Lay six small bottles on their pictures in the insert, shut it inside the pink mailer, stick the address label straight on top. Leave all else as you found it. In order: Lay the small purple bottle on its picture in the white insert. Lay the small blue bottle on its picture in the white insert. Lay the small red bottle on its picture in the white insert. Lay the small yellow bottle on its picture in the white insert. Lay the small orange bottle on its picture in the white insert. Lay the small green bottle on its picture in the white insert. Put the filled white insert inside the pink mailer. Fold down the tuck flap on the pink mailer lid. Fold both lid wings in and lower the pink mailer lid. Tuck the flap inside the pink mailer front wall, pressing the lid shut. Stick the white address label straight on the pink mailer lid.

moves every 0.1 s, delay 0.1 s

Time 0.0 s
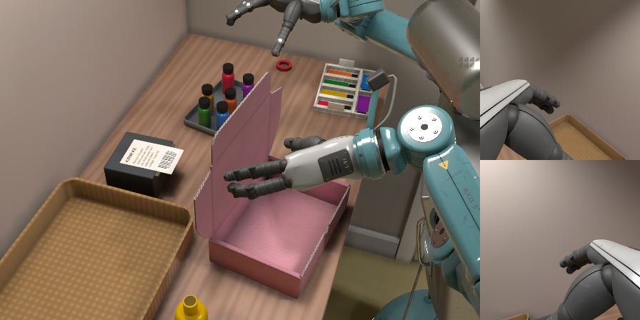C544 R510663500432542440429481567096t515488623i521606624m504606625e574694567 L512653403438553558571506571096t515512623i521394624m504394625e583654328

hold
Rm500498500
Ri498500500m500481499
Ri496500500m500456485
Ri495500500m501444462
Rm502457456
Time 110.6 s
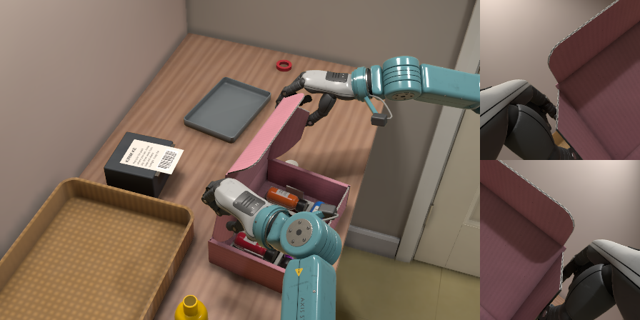C544 R529699483446584502420447528025t517519624i515575625m507543574e642697490 L496700419467584543570553451026t515482624i516426625m506456574e529694316

R497508486487488499500t503501500 L509508511507512489500t504498500
R500510485488488499500t502500500 L511510509506512490500
R507516485491490499500t501499500 L515516503505510492500t501498500
R513522486494492500500t500499500e515512504 L519522497504508495500t500498500
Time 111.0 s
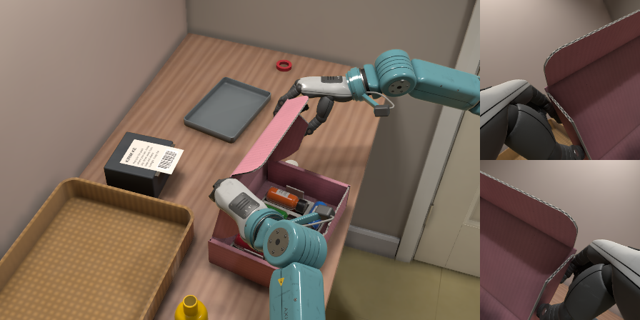C544 R529702477449583478415454524023t519521624i515575625m507543574e642699489 L501702424488583554569546444025t519481625i515426625m506456574e529696315

R516528489497494500500t499498501e519513505 L519528493503506498500t499499500
R516531492499494500500t499497501 L516531492501506500500
R513530496502491500500t499497501 L511530493498509501500t499500500e504506485
R510526498503487499500t499498500 L508526494497513502500t498500500e503500486
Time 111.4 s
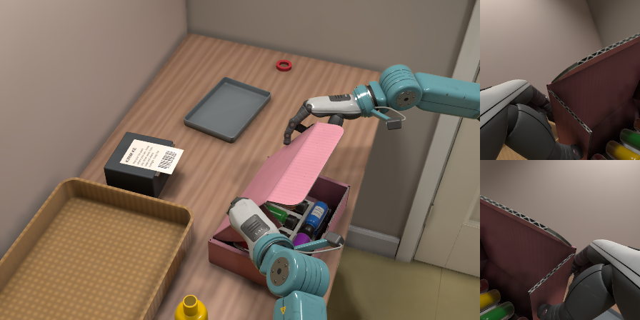C544 R535712472451581469413455518024t517520625i515575625m507543574e649705491 L509712421497581558565546439024t518480625i516425625m506456574e531702308

R506519501502485499500t499499500 L504520494498515501500i499500501e501495490
R503512504501485499500 L500515496499515500500t500498500e500493493
R504501515500493500500t501503500 L497509499499510500500i499501501
R506491524500502500500t501508499i500497500m500500499 Lt500499500
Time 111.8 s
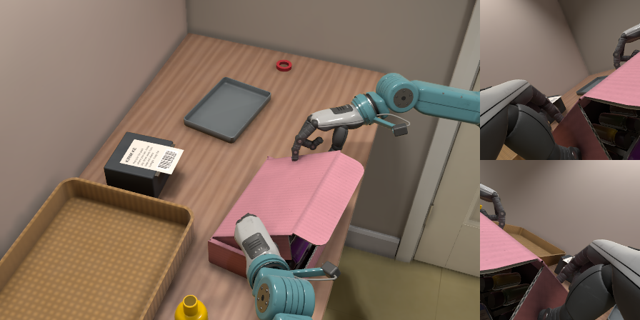C544 R539719471458583462411454499028t514516625i515574625m507543574e649708491 L512719419507582557550546427025t515481625i515426625m506456574e532701303

R511482517501508500500t501510498i501494499m500500497 L498505500
R515475503501509500500t500500499i500500501m500500501 Li499499500
R522466493501510500500t500496500
R527460489501510500500t499495501i499503501 Li499498500
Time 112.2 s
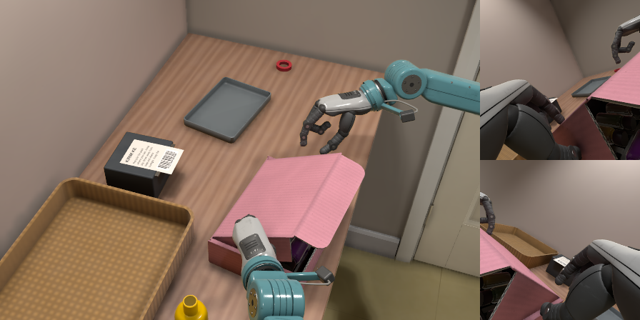C544 R543713477455583466411454505018t516524624i516571625m507543572e655705493 L512719419508582557547547425024t515480625i515427626m506456574e532700303

R526458480501509500500i500501500e522475507 Lt500501500
R520464470500509500500
R506480459500510500500
R492496451501510500500
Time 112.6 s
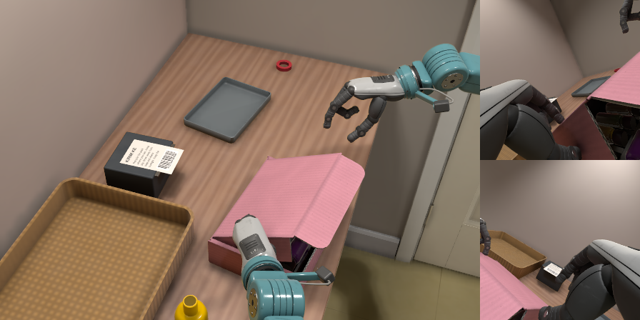C544 R553696469451583474413453516025t515519624i515574626m507543575e663696496 L512719419509582556547546425024t515481625i515426625m506456574e532700303

R483505446501509500500 L498505500i499498500
R481507446500509501500
R481508447500510501500
R481508448501510501500e447501475
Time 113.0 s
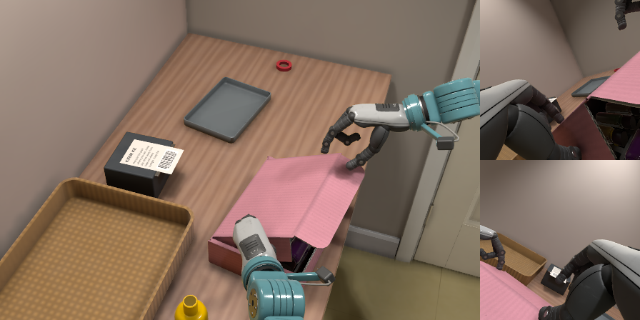C544 R548696448447583482416453528025t515519625i515574626m507543575e648696492 L512719419509582556547546425025t515481625i515426625m506456574e532700303

R484507456501510501500e453498474
R488506467501509501500e463498476
R493504482500506500500
R497501494500502500500 Li498499500
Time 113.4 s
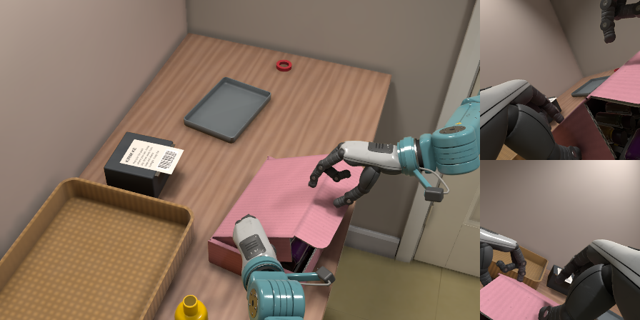C544 R541699430444582491422451539025t515519625i515574626m507543575e628696482 L512719419509582556547546425025t515481625i515425625m506456574e532700303

hold
hold
hold
Li499499501
Li500499501
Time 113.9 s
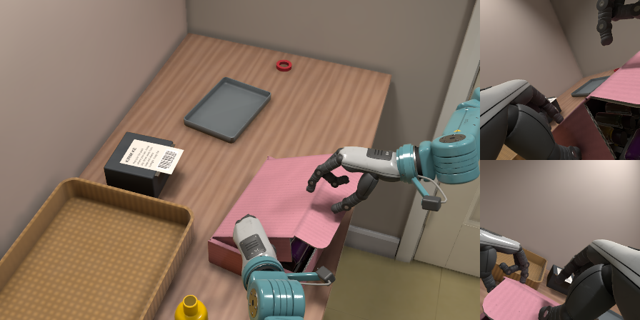C544 R541699428444582492423451540025t515519625i515574626m507543575e626696480 L512719419509582556547546425025t515481625i514425625m506456574e532700303

R499502501
hold
R499502501
Li499499500
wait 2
L500500500500500500500
hold
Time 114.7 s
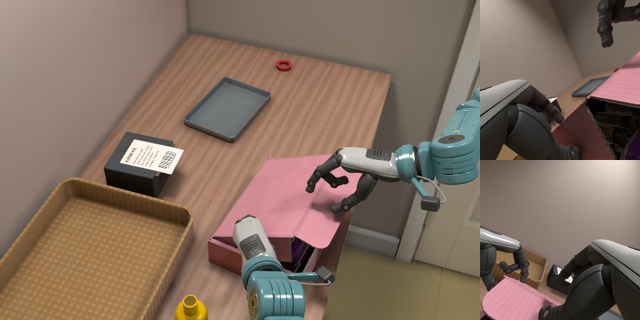C544 R541700429444582492422451540025t515519625i515574626m507543575e626696480 L512719419509582556547546425025t515481625i515426626m506456574e532700303

hold
hold
hold
R500505500 Lt500502500i500497500
R499509500 L497501499t500508500i500491500
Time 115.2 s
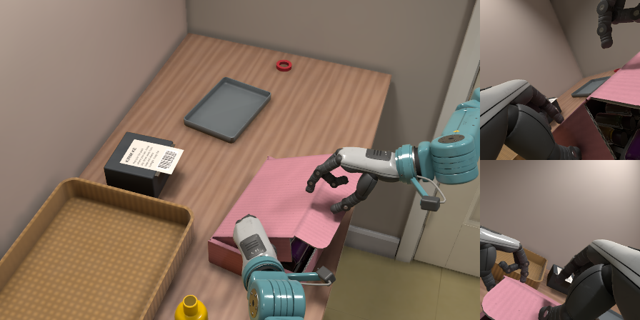C544 R540700429444582492422451540025t515519625i515574626m507543575e626696480 L512719419509582557547547425025t515481625i515425626m506456574e532700303

R499511501 L490497491499497499500t500513500i500484499
R499510501 L482492484499494499500t500517499i500483499
R500507500 L478488493499495499500t500518500i501484500
L476487509499496499500t500517499i501488500
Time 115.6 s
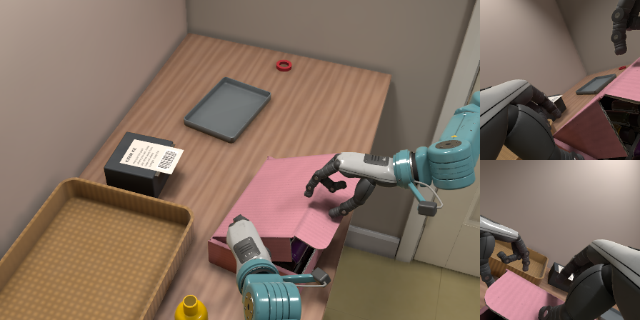C544 R540703429444582492423451540024t515520624i515574626m507543575e627699481 L508718415507583556551545427044t515493625i514411625m506456574e532699300

Rt500498500 L471483523498497499500t501514499i501489499
L465481531498497499500t500508498
L464488539499497499500
Rt500498500 L467498544499497499500e498494557
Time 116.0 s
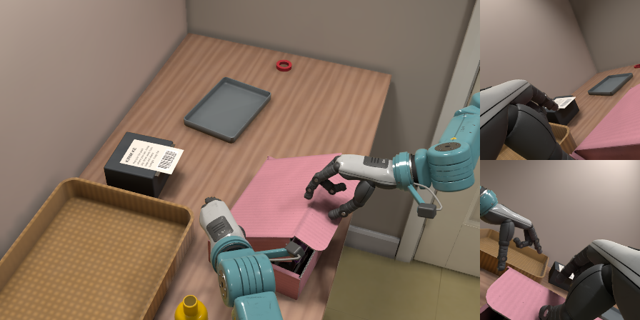C544 R540704429444582492422451540024t515520624i515574626m507543575e627699481 L496711423506584554555543428070t515512623i516396624m506456574e530696312

L472507548499497499500e503495562
Rt500498500 L478514549499497499500
L488525547499497499500
Rt499498500 L497532542499497499500
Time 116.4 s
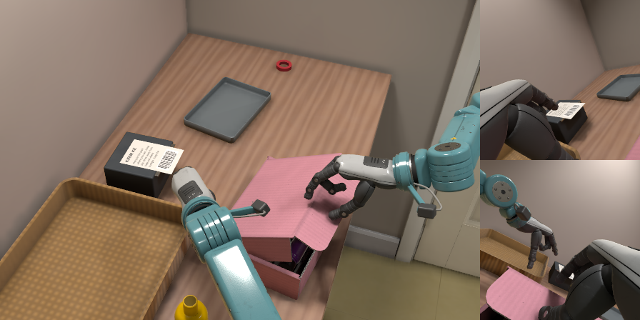C544 R540704429444582492422451540024t515520624i515574626m507543575e627699481 L484713442507584553558540429071t515512623i516396624m506456574e531694338

L504531532499496500500
L507526522499496500500
L509517511
L511510504
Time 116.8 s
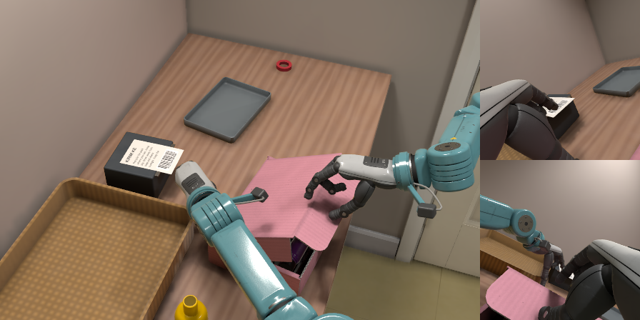C544 R540704429444582492422451540025t515519624i515574626m507543575e627699481 L485725456506585552562538431071t515512623i516396624m506456574e537698354

L508504500500500500500
Rt499498501
hold
Lt501500500
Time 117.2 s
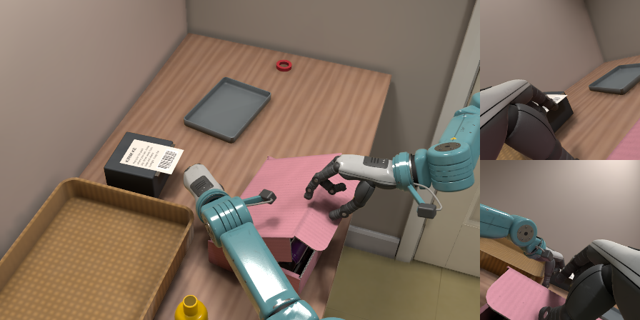C544 R540704429444582492422451540025t515519624i515574626m507543575e627699481 L488727457505585552563538432071t514512623i516396624m506456574e536699353

hold
Rt500499500
Lt501501500
L501500500
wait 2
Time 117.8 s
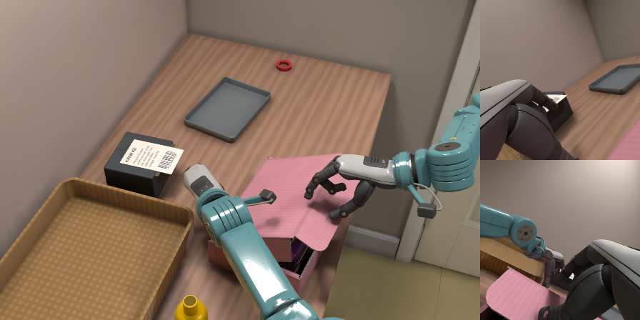C544 R540704429444582492422451540025t515519625i515574626m507543575e627699481 L488727457506585552562538432070t515511623i516396624m506456574e536699352

Lt502502498
hold
hold
Lt502504498
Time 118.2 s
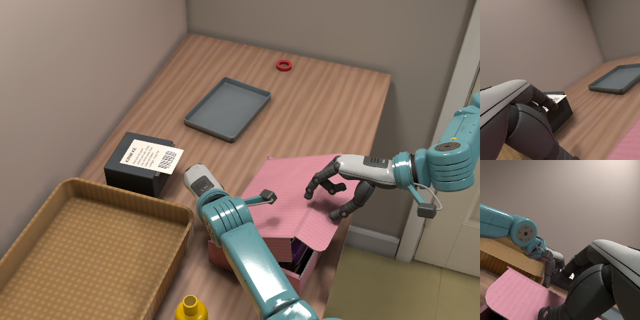C544 R540704429444582492422451540025t515519625i515574626m507543575e627699481 L488727457505585552562538432069t515511623i516396624m506456574e536699352

Rt499500499 Lt502506497
Lt502507497
Lt502507498
hold
R500501500
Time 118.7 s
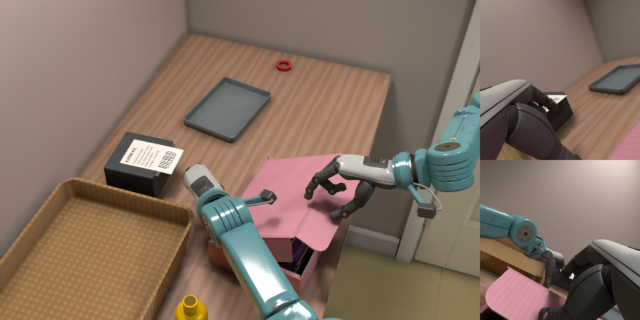C544 R540704429444582492422451540026t515518624i515574626m507543575e627699481 L488727457505585552562538432070t515512622i516396624m506456574e536699352

R496509502502501503500t500501500
R492519504504500507500
R490522505505500510500
R490519506505500510500t500502501
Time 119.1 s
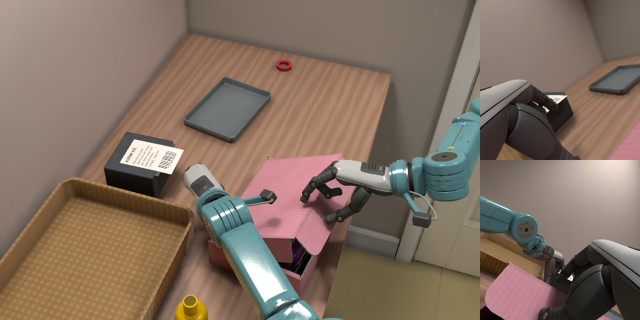C544 R538709430439579495426445538026t515518624i515574626m507543575e628702480 L488727457505585552562538432071t515512622i516396624m506456574e536699352

R490515505505500510500e506515500 Lt503505497
R491513505504500509500
R495516503t500504500
R498519501500500499500t499504500
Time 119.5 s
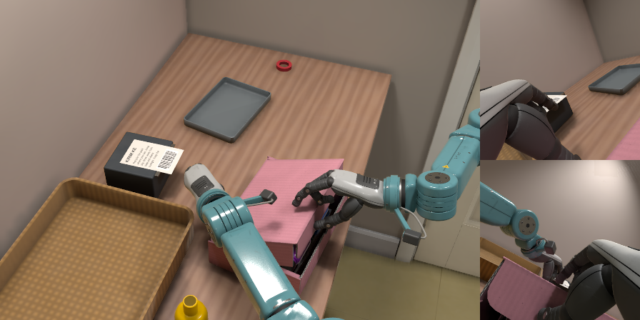C544 R535714432430571499433434535027t516517625i515574626m507543575e630709480 L488727457505585552562538432070t515511622i516396624m506456574e536699352

R500520500498500494500t499504500 Lt503506498
R500518500496501492500
R500512501494501490500t499504500
R501504501494500488500t499503499e495488501
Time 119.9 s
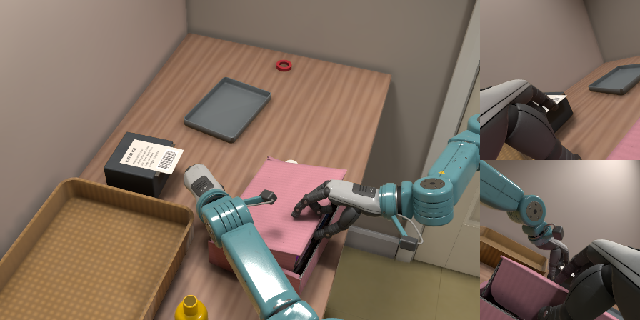C544 R536721431436577496428442537025t515519625i515574626m507543575e631712480 L488727457505585552562538432070t515511622i516396624m506456574e536699352

R500499500496500491500e495488501
hold
R500500501t499505499
Ri500498499
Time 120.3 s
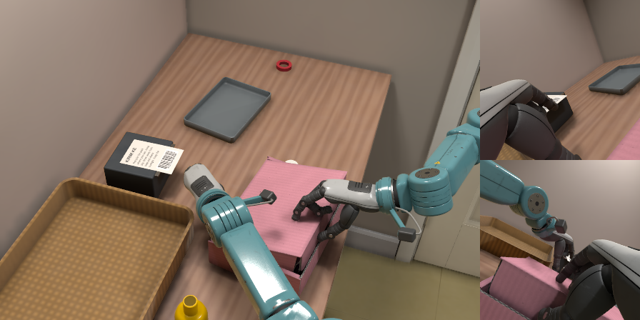C544 R536721431444583492422452540028t515517624i515576626m507543575e629708480 L488727457505585552562538432070t515511622i516396624m506456574e536699352

Rt499506499
hold
R499500501499500499500t499500500i500503500
R500502501499500498500t499493500i500510500
R500504501498500496500t499491500i500512500
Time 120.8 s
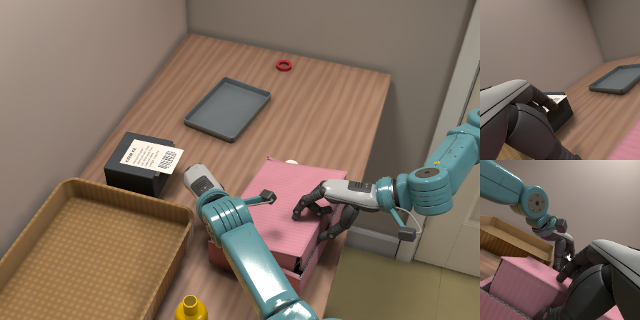C544 R537721431445583491422453540029t515517624i515577625m507543575e629708480 L488727457505585552562538432070t515512622i516396624m506456574e536699352

R501508501497500494500t499491500i500508500
R502511499496500492500t500494500i500502500
R502515499496500492500t501498500
R502517499496500494500m499500500
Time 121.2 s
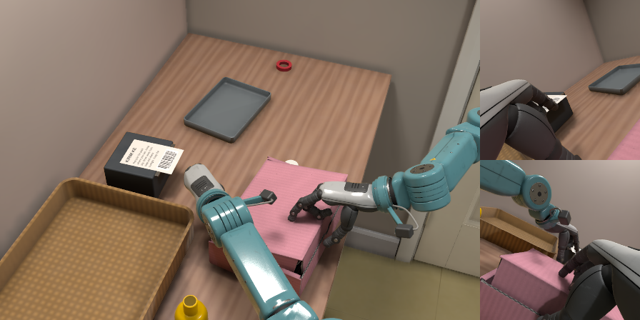C544 R537724430453587487418461542043t514508624i515588625m507543574e629708480 L488727457505585552562538432071t515512622i516396624m506456574e536699352

R501519499497500494500i500497500e500503499
R501517500498500495500
R501511499
R502507499i500496500
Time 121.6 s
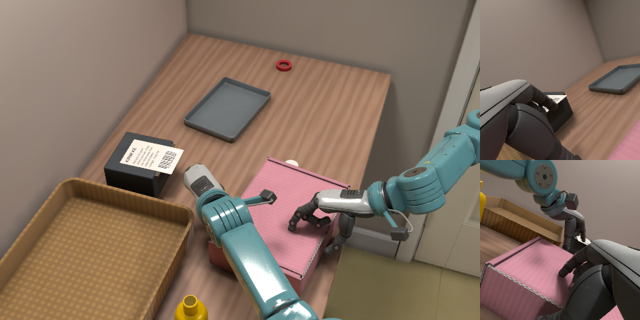C544 R538730430458589484416468543043t515508624i515588625m506543574e629709480 L488727457505585552562538432071t515512622i516396624m506456574e536699352

R501505499i500495501
Ri500494501
Ri500493501
hold
Ri500492500
R500500500 L498498501
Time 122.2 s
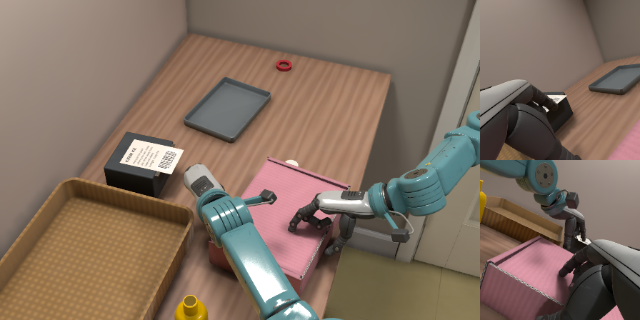C544 R538730430457589485416467543043t515508624i515589625m506543574e629710480 L488727457505585552562538432071t515512622i516396624m506456574e536699352

R500494499i500491500 L495494503
R502481499 L494483504
R502468499i500498500 L494473503t499501500
R498467501i500504500e494479501 L495475497t498498502
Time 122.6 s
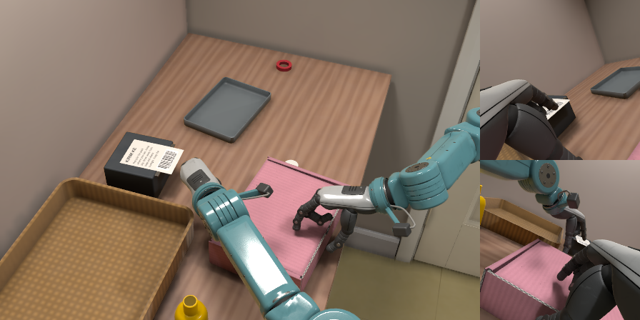C544 R539725430459590484416469543039t515508624i515580625m506543574e629708480 L486723458506585552562538432075t518517620i516396624m506456574e537698355

R492475504i500505500 L497486491t498497502
R483482511i500504500 L497492484t499497502
R475485518501500501500i500502500 L498491480t499498501e489494475
R471489523 L498489477
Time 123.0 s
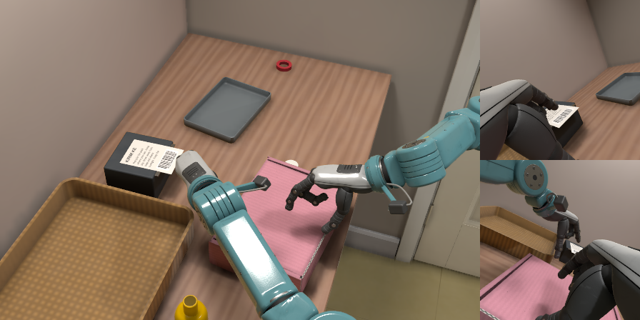C544 R534715433459590484415469543041t515508624i515585625m506543574e626701480 L485716453505585552563538432072t516513623i516396624m506456574e536694352

R470494525 L498489477
R473497523500500501500 L499491481
R479498518 L499492485
R488499510501501501500 L500495491
